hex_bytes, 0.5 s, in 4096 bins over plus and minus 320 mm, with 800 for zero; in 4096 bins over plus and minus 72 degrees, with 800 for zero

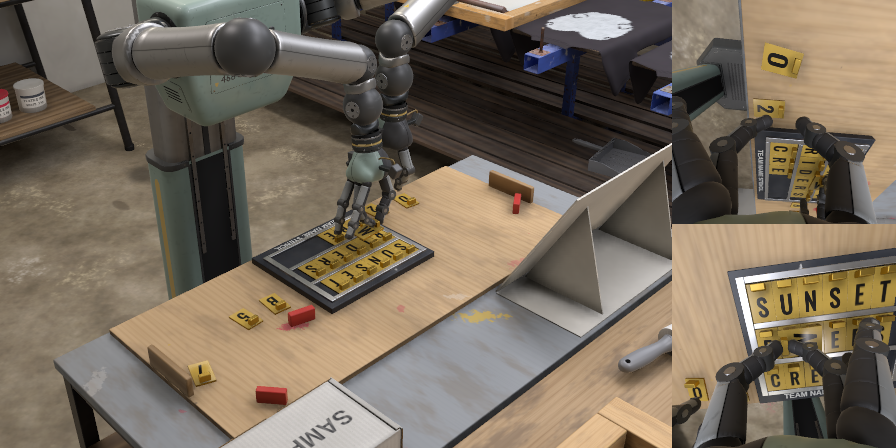R 52 898 1532, 9 98 -16, -77 -3 -63, 2, tips 0 -10 144, 23 88 141, 0 11 146, -23 79 145. L 90 894 1685, -3 100 -2, 69 1 -73, 26, tips 0 23 145, 23 -102 129, 0 -21 146, -23 -102 129. Base. Camera 987, -2 51 86, 100 3 0

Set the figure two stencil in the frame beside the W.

6F49FF7E97027C0DD1FFF80080080080080080080080080080080080078D7E784A8057F17FFCB7800800800800800800800800800800800800800800800
